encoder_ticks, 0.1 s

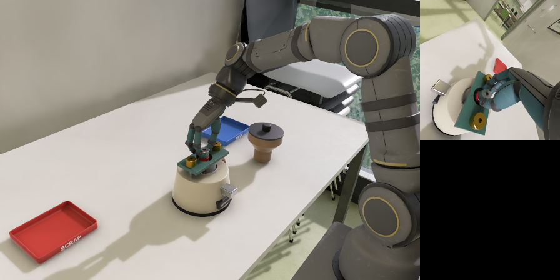R joints 21 20 6 97 38 68 -106, 471 -8 875, -1 0 -100, 25 97 -1, 15, tips 11 24 104, 21 52 105, 4 51 105. Torso joints 421. Base. Camera 27 594 1334, 50 -71 -50, -79 -61 6
2289,2277,2121,3156,2476,2823,836,15,11,24,104,21,52,105,4,51,105,421,0,0,2048

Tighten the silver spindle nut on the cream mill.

2261,2139,2099,3340,2544,2566,1087,0,15,43,98,19,44,102,4,43,101,421,0,0,2048
